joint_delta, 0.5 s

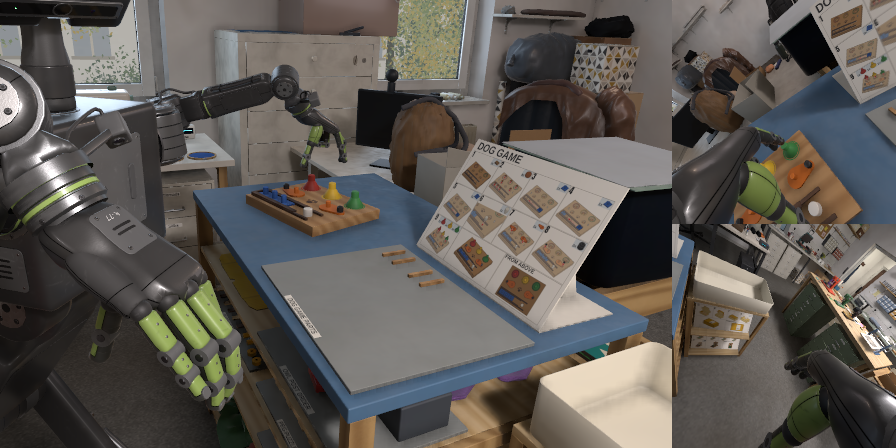R joints 56 72 -17 130 -101 103 -135, 375 -316 258, 0 0 -100, 100 0 0, 96, tips 15 -12 123, 21 106 124, 4 106 125, -13 107 122, -28 104 102. L joints 98 122 -80 111 70 -77 37, 243 641 186, 0 0 -100, -66 -75 0, 96, tips 15 12 123, 23 -106 124, 6 -106 125, -10 -40 66, -21 -39 60. Torso joints 415. Base. Camera 594 -638 526, -22 91 -36, 97 25 4

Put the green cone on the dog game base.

done
